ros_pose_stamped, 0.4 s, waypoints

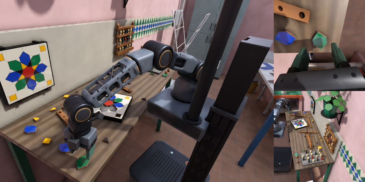R 166 600 70, 1 1 -100, -92 -40 -1, 57. Base. Camera -200 799 561, 52 -69 -50, -76 -64 10
pose: {position: {x: 0.1659, y: 0.6002, z: 0.0700}, orientation: {x: -0.836, y: 0.549, z: -0.001, w: 0.005}}
gripper: {position: 0.0566}
base: {forward: 0.0000, left: 0.0000, turn_left: 0.000}

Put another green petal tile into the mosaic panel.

pose: {position: {x: 0.1652, y: 0.6018, z: 0.0259}, orientation: {x: -0.834, y: 0.551, z: -0.001, w: 0.005}}
